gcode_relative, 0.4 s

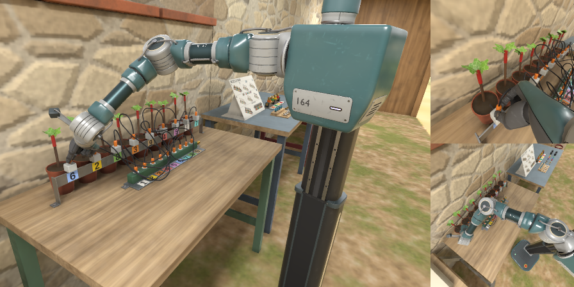R 438 -664 149, 39 -39 -83, -70 -71 1, 0, tips 18 38 124, 16 58 126, 7 45 63, -11 43 56, -22 42 51. Base. Camera 688 250 558, -68 -64 -37, -70 71 6

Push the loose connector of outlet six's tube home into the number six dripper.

G91 G1 X2.1 Y-1.6 Z6.8
M100 (thumb) 0.4 1.1 -1.1
M100 (index) 0.4 -1.6 -1.1
